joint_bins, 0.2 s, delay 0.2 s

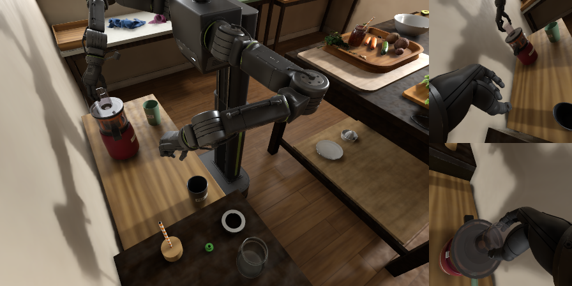R joints 107 42 -119 116 69 -39 43, 490 -70 336, -1 -1 -100, 73 68 -1, 45, tips 10 9 104, 20 67 105, 6 67 105, -9 36 47, -18 36 43. L joints 107 105 -108 112 122 -62 -57, 373 399 369, 8 -12 -99, -56 81 -14, 21, tips 12 -16 104, 17 -61 105, 4 -38 98, -8 -34 55, -18 -33 50. Torso joints 835. Base. Camera 501 835 887, -35 -58 -73, -86 51 0

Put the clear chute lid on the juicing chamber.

124 119 134 129 124 98 169 96 128 128 128 128 128 128 128 128 128 128 128 128 128 128 128 128 128 128 128 128 128 128 64 128 128 128 128 128 128 128 128 128 128 128 128 128 128 128 128 128 128 128
